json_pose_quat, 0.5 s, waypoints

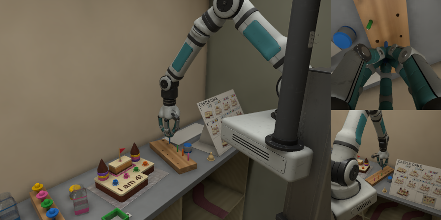R 519 242 973, 0 0 -100, 88 48 0, 2, tips 0 -9 146, 8 -3 147, 5 7 147, -6 8 147, -9 -3 147. Camera -439 674 1441, 87 -37 -31, -40 -92 -1
{"arm": {"position": [0.519, 0.242, 0.973], "rotation": [0.002, 0.512, 0.859, 0.000], "gripper": 0.002, "thumb": [0.000, -0.009, 0.146], "index": [0.008, -0.003, 0.147], "middle": [0.005, 0.007, 0.147], "ring": [-0.006, 0.008, 0.147], "little": [-0.009, -0.003, 0.147]}}

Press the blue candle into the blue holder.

{"arm": {"position": [0.459, 0.344, 0.984], "rotation": [0.001, 0.512, 0.859, -0.001], "gripper": 0.000, "thumb": [0.000, 0.001, 0.141], "index": [-0.009, 0.003, 0.135], "middle": [-0.006, -0.007, 0.135], "ring": [0.004, -0.006, 0.136], "little": [0.007, 0.003, 0.136]}}
